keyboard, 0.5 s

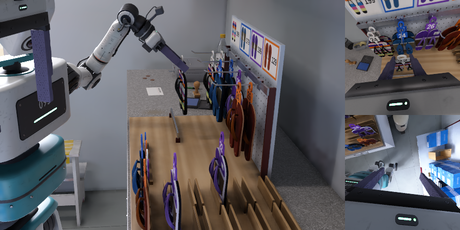R -231 227 612, 0 100 0, -28 0 -96, 128. L 41 376 1457, 72 69 12, 15 2 -99, 49. Base. Camera 1572, 0 36 93, 100 -1 0

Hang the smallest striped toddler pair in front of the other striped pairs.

L> d7 f1 w113 k1 e2 j1 x5
